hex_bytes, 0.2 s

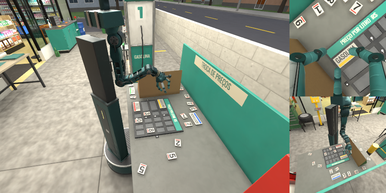R 163 668 984, 36 92 -16, -84 24 -49, 60, tips 0 -38 152, 33 19 153, -33 19 152. Base. Camera 819, -1 60 80, 100 2 0

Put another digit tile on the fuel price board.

8856B25D099996E6B099C800800800800800800800800800800800800
